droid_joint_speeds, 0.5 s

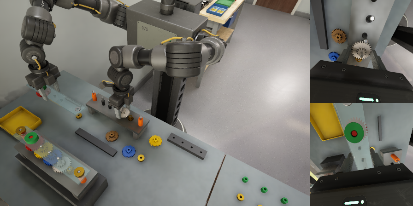R joints 122 20 -125 85 -70 31 -120, 589 -229 164, 0 0 -100, -100 -2 0, 49. L joints 114 5 -109 110 -66 17 105, 444 39 93, -1 0 -100, -100 -2 1, 58. Torso joints 680. Base. Camera 880 427 774, -60 -32 -73, -53 84 7

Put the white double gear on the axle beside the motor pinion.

[0.00, 0.00, 0.00, 0.00, 0.00, 0.00, 0.00, 0.64, -0.05, -0.01, -0.02, 0.00, 0.01, -0.05, 0.00, 0.56, 0.000, 0.000, 0.000, 0.000]
